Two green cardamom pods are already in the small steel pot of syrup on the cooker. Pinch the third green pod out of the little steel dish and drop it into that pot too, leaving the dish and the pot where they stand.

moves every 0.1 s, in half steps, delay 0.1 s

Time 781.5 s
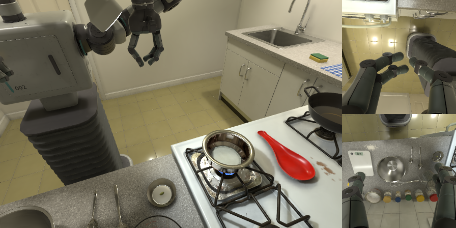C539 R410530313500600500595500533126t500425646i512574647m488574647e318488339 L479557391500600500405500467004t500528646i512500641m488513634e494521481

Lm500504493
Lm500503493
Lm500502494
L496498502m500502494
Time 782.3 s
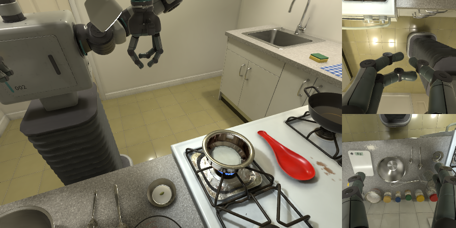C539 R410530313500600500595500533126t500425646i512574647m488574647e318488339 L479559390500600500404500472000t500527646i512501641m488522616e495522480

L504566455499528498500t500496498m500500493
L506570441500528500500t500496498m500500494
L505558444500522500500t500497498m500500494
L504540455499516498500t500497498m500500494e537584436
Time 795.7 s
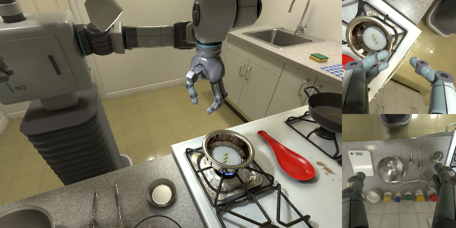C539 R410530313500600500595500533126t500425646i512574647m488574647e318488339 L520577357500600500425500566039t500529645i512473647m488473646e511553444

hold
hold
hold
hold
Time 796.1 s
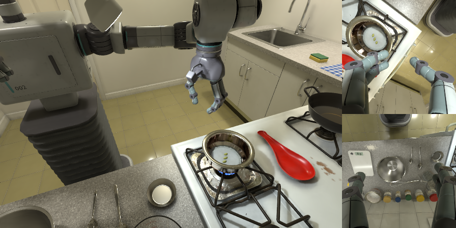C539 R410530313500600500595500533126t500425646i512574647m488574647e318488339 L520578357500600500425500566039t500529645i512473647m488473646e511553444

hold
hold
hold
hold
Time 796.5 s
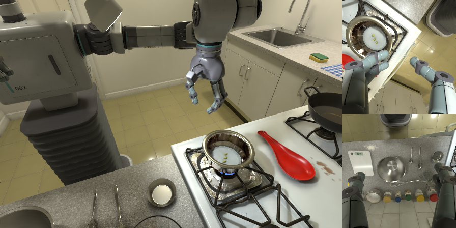C539 R410530313500600500595500533126t500425646i512574647m488574647e318488339 L520578357500600500425500566039t500529645i512473647m488473646e511553444

done
